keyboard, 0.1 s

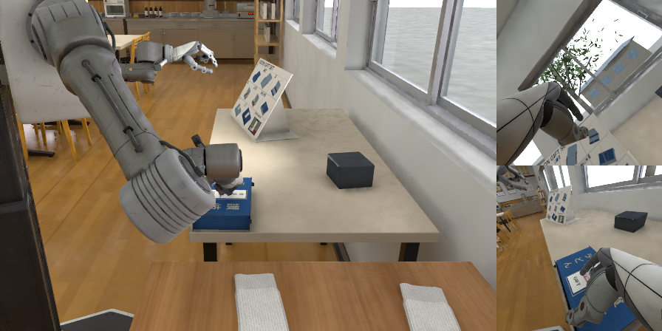R -102 497 1022, -56 74 38, 65 10 75, 50, tips 11 6 134, 15 98 135, 7 47 80, -10 44 71. L -133 271 1582, 74 64 20, -66 75 4, 5, tips 16 -35 135, 17 -66 135, 7 -47 80, -11 -43 71. Base. Camera 573, 0 39 92, 100 0 0

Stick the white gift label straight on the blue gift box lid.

R> a4 f2 x1
